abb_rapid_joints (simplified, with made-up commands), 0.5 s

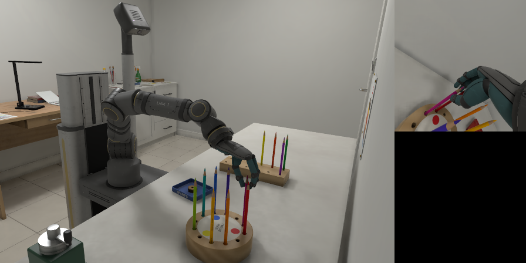R joints 53 38 64 75 -64 39 39, 654 -135 941, 29 -9 -95, 91 -28 31, 15, tips 13 25 104, 20 53 105, 5 54 105. Torso joints 356. Base. Camera 891 -728 1252, -52 80 -28, 83 55 3
MoveAbsJ [53.4,37.7,63.8,74.5,-64.4,38.9,39.4], v10, fine, tool0;
g_MoveTo 15.4;
Set_thumb [12.9,25.5,104.0];
Set_index [20.5,53.1,104.7];
Set_middle [5.0,53.8,105.0];
Set_torso [356.0];
Set_base [0.0,0.0,0.0];

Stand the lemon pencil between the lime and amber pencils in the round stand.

MoveAbsJ [52.1,34.4,67.1,69.5,-59.9,45.3,35.3], v100, fine, tool0;
g_MoveTo 19.2;
Set_thumb [13.0,23.6,104.0];
Set_index [20.0,55.6,104.7];
Set_middle [5.0,54.9,105.1];
Set_base [-0.1,0.0,0.0];
